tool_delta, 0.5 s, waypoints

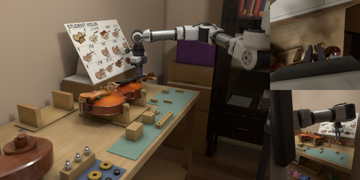R 27 380 1359, 6 99 11, 48 -12 87, 16. Base. Camera 464, 0 33 95, 100 0 0

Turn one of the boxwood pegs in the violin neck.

R500503499560500499494 B500500500
